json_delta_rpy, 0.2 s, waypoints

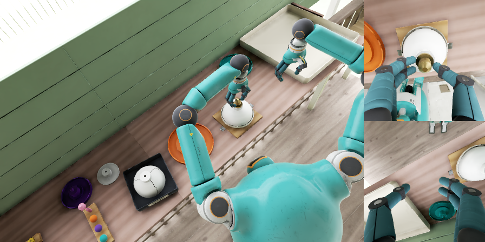R 476 -256 1203, 1 0 -100, 0 100 0, 59, tips 0 -39 146, 12 38 147, -12 37 147. L 472 -21 1129, 0 0 -100, 23 -97 0, 33, tips 0 26 145, 12 -25 147, -12 -24 147. Base. Camera -166 259 2051, 56 0 -83, -24 -96 -16

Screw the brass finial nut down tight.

{"right": {"position": {"x": 0.2, "y": 0.0, "z": -0.3}, "thumb": {"thumb_x": 0.0, "thumb_y": -0.2, "thumb_z": 0.0}, "index": {"index_x": 0.0, "index_y": -0.2, "index_z": 0.0}, "middle": {"middle_x": 0.0, "middle_y": 0.4, "middle_z": 0.0}}, "left": {"rotation": {"roll": 0.0, "pitch": 0.0, "yaw": 26.5}, "thumb": {"thumb_x": 0.0, "thumb_y": 0.2, "thumb_z": -0.3}, "index": {"index_x": 0.0, "index_y": -0.1, "index_z": -0.1}, "middle": {"middle_x": 0.0, "middle_y": 0.3, "middle_z": -0.1}}}
